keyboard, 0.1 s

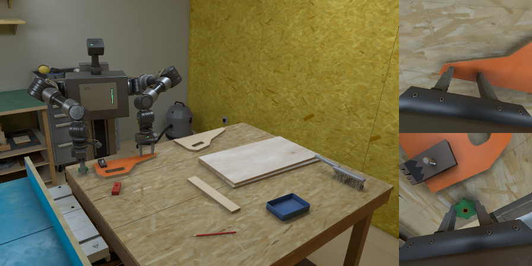R -546 788 1416, 0 100 0, 30 0 -95, 41. L -259 777 1594, 0 100 0, -89 0 -46, 54. Base. Camera 808, 1 38 93, 100 -4 0

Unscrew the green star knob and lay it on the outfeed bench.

R> z13
